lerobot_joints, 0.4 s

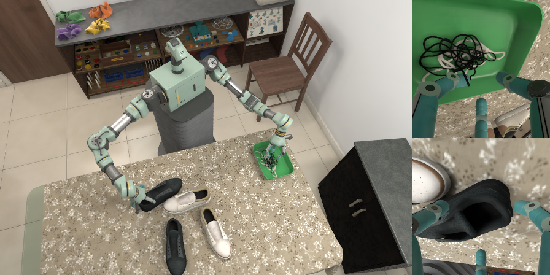R joints 95 84 -108 88 -104 91 -56, 381 -547 107, 0 20 -98, -87 -49 -9, 103, tips 0 -60 147, 52 30 147, -52 30 147. L joints 54 19 -16 67 89 -123 -114, 658 218 114, 24 -36 -90, 96 20 17, 44, tips 0 33 148, 24 -14 147, -25 -14 147. Torso joints 338. Base. Camera 994 -568 1564, -41 32 -85, 64 77 -1
{"right_j1.pos": 95.0, "right_j2.pos": 84.1, "right_j3.pos": -108.4, "right_j4.pos": 87.5, "right_j5.pos": -104.2, "right_j6.pos": 91.0, "right_j7.pos": -56.5, "right_grip.pos": 73, "right_thumb_x.pos": 0.0, "right_thumb_y.pos": -59.7, "right_thumb_z.pos": 146.8, "right_index_x.pos": 51.7, "right_index_y.pos": 29.8, "right_index_z.pos": 146.8, "right_middle_x.pos": -51.9, "right_middle_y.pos": 29.7, "right_middle_z.pos": 146.7, "left_j1.pos": 53.8, "left_j2.pos": 18.7, "left_j3.pos": -15.8, "left_j4.pos": 67.5, "left_j5.pos": 88.9, "left_j6.pos": -122.6, "left_j7.pos": -114.3, "left_grip.pos": 31, "left_thumb_x.pos": 0.0, "left_thumb_y.pos": 32.8, "left_thumb_z.pos": 147.8, "left_index_x.pos": 23.5, "left_index_y.pos": -14.2, "left_index_z.pos": 147.2, "left_middle_x.pos": -25.2, "left_middle_y.pos": -14.5, "left_middle_z.pos": 147.4, "t1.pos": 338.4, "forward.pos": 0.0, "left.pos": 0.0, "turn_left.pos": 0.0}

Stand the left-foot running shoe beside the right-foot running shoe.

{"right_j1.pos": 88.0, "right_j2.pos": 81.8, "right_j3.pos": -109.9, "right_j4.pos": 85.0, "right_j5.pos": -99.2, "right_j6.pos": 80.8, "right_j7.pos": -54.9, "right_grip.pos": 76, "right_thumb_x.pos": 0.0, "right_thumb_y.pos": -62.1, "right_thumb_z.pos": 146.8, "right_index_x.pos": 53.3, "right_index_y.pos": 31.4, "right_index_z.pos": 146.8, "right_middle_x.pos": -53.5, "right_middle_y.pos": 31.3, "right_middle_z.pos": 146.7, "left_j1.pos": 53.9, "left_j2.pos": 18.7, "left_j3.pos": -15.8, "left_j4.pos": 67.5, "left_j5.pos": 88.9, "left_j6.pos": -122.7, "left_j7.pos": -114.2, "left_grip.pos": 49, "left_thumb_x.pos": 0.0, "left_thumb_y.pos": 42.8, "left_thumb_z.pos": 146.2, "left_index_x.pos": 37.3, "left_index_y.pos": -21.2, "left_index_z.pos": 146.6, "left_middle_x.pos": -38.2, "left_middle_y.pos": -21.5, "left_middle_z.pos": 146.4, "t1.pos": 338.4, "forward.pos": 0.0, "left.pos": -0.1, "turn_left.pos": 0.0}
